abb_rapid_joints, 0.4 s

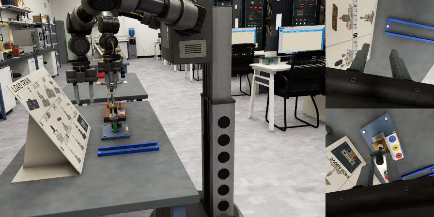R joints 108 1 -115 117 -61 6 127, 402 -36 988, 1 -1 -100, -97 24 -1, 24. L joints 108 34 -121 110 -66 7 -108, 500 263 991, 0 0 -100, -100 2 0, 42. Torso joints 793. Base. Camera 351 1436 1242, -13 -96 -25, -99 14 -5
T_ROB_R: MoveAbsJ [108.5,0.9,-115.1,117.0,-60.7,5.7,127.1], vmax, fine, tool0;
T_ROB_R: g_MoveTo 23.6;
T_ROB_L: MoveAbsJ [108.4,34.2,-121.1,109.8,-65.6,7.4,-108.3], vmax, fine, tool0;
T_ROB_L: g_MoveTo 41.8;
Set_torso [793.0];
Set_base [0.0,0.0,0.0];

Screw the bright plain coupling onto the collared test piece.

T_ROB_R: MoveAbsJ [111.0,2.0,-113.2,117.9,-61.5,8.5,127.3], vmax, fine, tool0;
T_ROB_R: g_MoveTo 53.6;
T_ROB_L: MoveAbsJ [108.4,34.2,-121.1,109.9,-65.7,7.4,-108.2], vmax, fine, tool0;
